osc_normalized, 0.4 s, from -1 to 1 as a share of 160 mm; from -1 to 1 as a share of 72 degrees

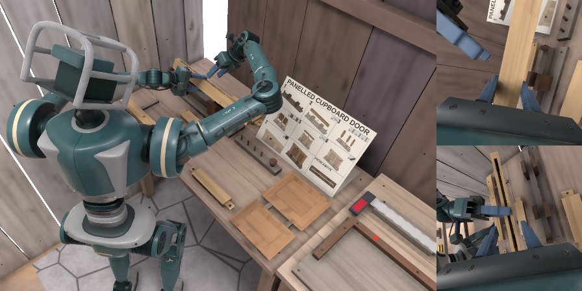R 518 -263 293, 3 59 -80, 69 -59 -41, 48. L 526 -206 234, 50 -77 -40, -32 27 -91, 45. Base. Camera -602 -457 1170, 65 10 -75, 16 -99 1

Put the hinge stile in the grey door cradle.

[-0.012, 0.010, -0.052, 0.008, -0.005, 0.006, 0.13, 0.000, 0.000, 0.000, 0.000, 0.000, 0.000, 0.39, 0.000, 0.000, 0.000]
